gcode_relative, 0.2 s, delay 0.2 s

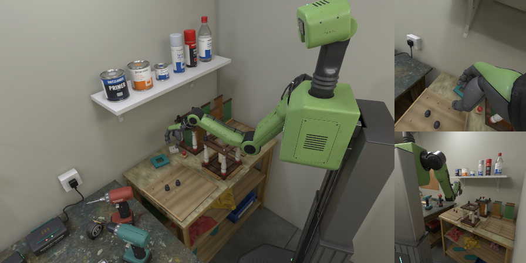R 647 -167 285, 16 23 -96, 93 -37 6, 41, tips 15 19 124, 24 74 125, 6 75 125, -10 40 66. Base. Camera 165 711 1067, 29 -76 -58, -94 -33 -5

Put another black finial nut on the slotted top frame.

M100 (base) 0.0 0.0 4.9
